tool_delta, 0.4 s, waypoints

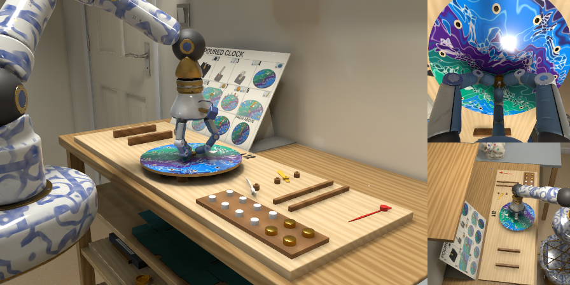R -55 305 959, 0 100 0, -100 0 -10, 18, tips 0 -17 131, 15 8 132, -15 8 132. Base. Camera 355, 0 28 96, 100 1 0

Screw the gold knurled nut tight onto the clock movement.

R501500500500500403509t500495501i504503500m496503500 B500500500
